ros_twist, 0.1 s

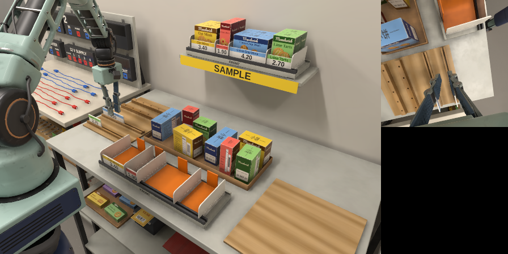R 502 309 129, -1 -1 -100, -100 -1 1, 22. Base. Camera -111 -559 665, 67 52 -52, 61 -79 -1

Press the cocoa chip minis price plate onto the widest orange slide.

twist: {linear: {x: 0.133, y: 0.210, z: -0.012}, angular: {x: 0.00, y: 0.00, z: 0.00}}
gripper: {position: 0.022}
cmd_vel: {linear: {x: 0.000, y: 0.000}, angular: {z: 0.00}}
